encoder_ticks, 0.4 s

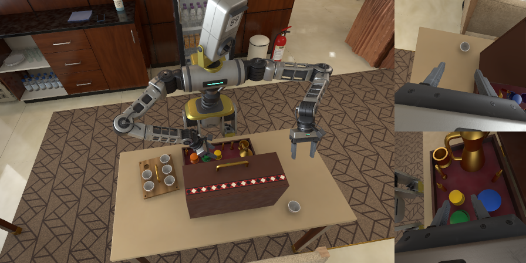R joints 82 49 -119 130 -115 29 -5, 278 -41 103, -1 63 -78, 100 2 0, 50. L joints 87 75 -83 117 -107 71 40, 473 314 259, 48 -4 -87, -9 -100 0, 70. Torso joints 448. Base. Camera 950 -186 1105, -64 6 -77, 16 99 -5
2981,2602,693,3528,739,2375,1994,50,3041,2896,1103,3383,830,2860,2506,70,448,0,0,2048

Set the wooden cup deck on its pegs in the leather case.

2946,2709,749,3577,612,2475,2183,50,3041,2896,1103,3384,830,2860,2506,70,448,0,0,2048
